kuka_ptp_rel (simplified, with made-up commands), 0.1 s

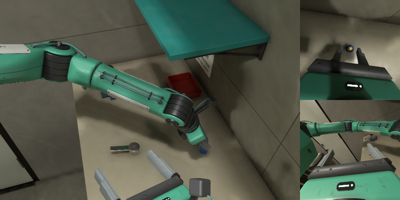R joints 13 33 -19 124 -71 62 -35, 428 -67 331, -5 100 -7, 94 2 -33, 110. L joints 63 16 -85 69 46 -55 -136, 745 21 66, 47 -16 -87, -33 -94 -1, 45. Torso joints 795. Base. Camera 330 -306 773, 37 59 -72, 84 -55 -1

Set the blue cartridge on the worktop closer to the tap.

L: PTP_REL {A1 -0.10, A2 -0.31, A3 -0.02, A4 -0.70, A5 0.06, A6 0.34, A7 -0.27}
